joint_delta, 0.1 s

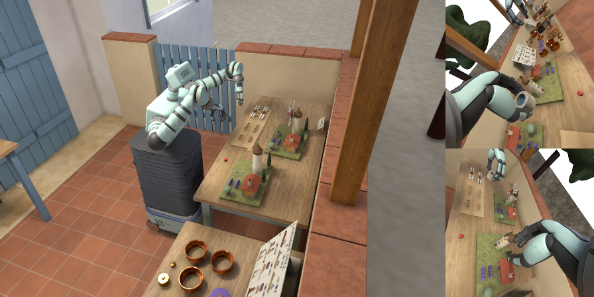R joints 109 86 -44 100 149 -109 42, 471 -233 402, 0 0 -100, 71 71 0, 23, tips 12 21 105, 20 57 105, 6 57 105. L joints 99 73 -42 113 128 -81 35, 480 97 334, 10 -16 -98, -51 84 -19, 30, tips 11 -17 104, 19 -59 105, 6 -60 105. Torso joints 150. Base. Camera 978 -1460 1231, -30 74 -60, 94 34 -4

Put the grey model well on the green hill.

R501500500500501500500501t500500500i500501500 L498427469489429525511485t501485496i499508498m500506498 B500500500
